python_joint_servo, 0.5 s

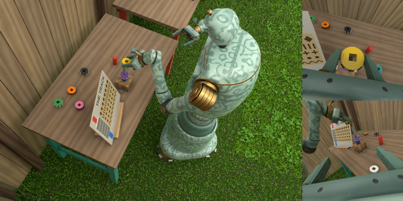R joints -28 18 32 123 -91 86 -99, 309 -271 935, 55 83 -9, 82 -55 -13, 110. L joints 29 -5 -32 119 22 -118 -117, 527 64 979, 76 -2 -65, -3 -100 -1, 55. Torso joints 317. Base. Camera 154 873 2171, 11 -47 -88, -92 -38 9
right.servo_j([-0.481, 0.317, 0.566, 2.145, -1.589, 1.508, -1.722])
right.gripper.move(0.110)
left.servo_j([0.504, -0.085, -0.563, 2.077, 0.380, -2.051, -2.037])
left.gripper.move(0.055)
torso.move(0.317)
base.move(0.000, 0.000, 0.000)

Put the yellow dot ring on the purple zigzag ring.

left.servo_j([0.516, -0.030, -0.586, 2.007, 0.360, -1.937, -2.029])
left.gripper.move(0.042)
